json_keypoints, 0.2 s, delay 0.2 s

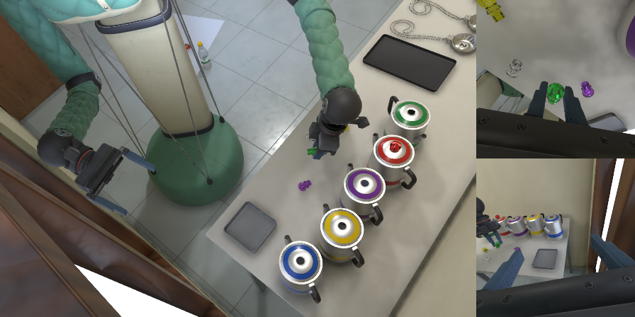R 668 117 281, 49 82 -30, 86 -51 5, 110. L 528 561 79, -4 -24 -97, 98 -19 0, 26. Camera 1045 438 981, -51 -10 -86, 9 98 -16
{"right": {"points": [608.3, 18.8, 317.3, 611.6, 149.5, 278.1, 723.6, 83.8, 284.0]}, "left": {"points": [532.9, 589.6, 195.1, 550.5, 556.3, 78.9, 505.1, 564.9, 78.7]}}

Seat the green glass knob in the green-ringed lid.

{"right": {"points": [608.2, 18.8, 317.1, 611.5, 149.5, 278.0, 723.5, 83.8, 284.0]}, "left": {"points": [531.9, 586.2, 206.3, 537.8, 559.3, 89.1, 517.7, 563.1, 89.0]}}
